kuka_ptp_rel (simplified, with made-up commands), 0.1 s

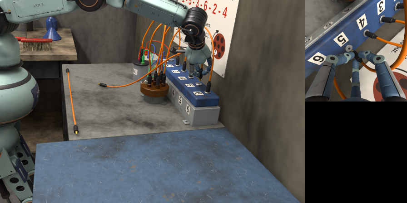R joints 26 63 38 37 67 -67, 727 -207 175, 40 39 -83, 76 37 54, 13, tips 0 -13 146, 13 7 147, -14 6 147. Torso joints 322. Base. Camera 192 -1217 552, 30 86 -42, 95 -29 8

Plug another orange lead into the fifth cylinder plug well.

PTP_REL {A1 -0.19, A2 -0.59, A3 1.01, A4 -0.47, A5 -0.89, A6 0.34}
GRIP(0.0)
SET_middle({middle_x 1.9, middle_y 0.6, middle_z -1.0})
